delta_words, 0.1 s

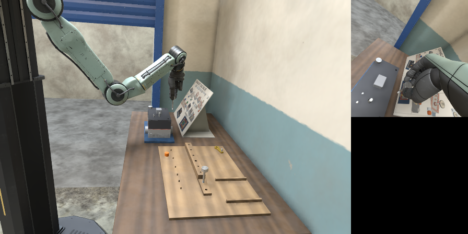R 6 318 1285, 1 100 -1, 8 1 100, 15, tips 20 38 148, 31 72 149, 8 73 149, -13 52 67. Base. Camera 1343, 2 32 95, 100 -7 0

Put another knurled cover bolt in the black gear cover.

R left 20 up 6 away 50 ccw 14 close 15t501514496i498493498m501494498r500500500 B500500500
